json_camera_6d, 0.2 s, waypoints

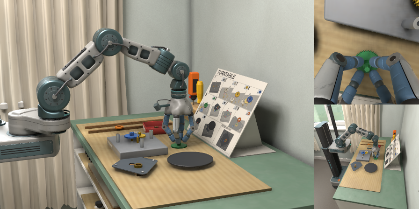R 84 128 1917, 2 98 21, 24 -21 95, 23, tips 0 -21 158, 21 0 158, 0 21 158, -21 0 157. Base. Camera 578, -2 -98 -21
{"arm": {"position": [0.084, 0.128, 1.917], "rotation": [-0.970, -0.033, 0.241, 0.243, -0.209, 0.947], "gripper": 0.023, "thumb": [0.000, -0.021, 0.158], "index": [0.021, 0.000, 0.158], "middle": [0.000, 0.021, 0.158], "ring": [-0.021, 0.000, 0.157]}, "base": [0.000, 0.000, 0.000]}

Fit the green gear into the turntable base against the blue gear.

{"arm": {"position": [0.085, 0.140, 1.920], "rotation": [-0.970, -0.031, 0.242, 0.243, -0.210, 0.947], "gripper": 0.022, "thumb": [0.000, -0.021, 0.158], "index": [0.021, 0.000, 0.157], "middle": [0.000, 0.020, 0.157], "ring": [-0.021, 0.000, 0.157]}, "base": [0.000, 0.000, 0.000]}
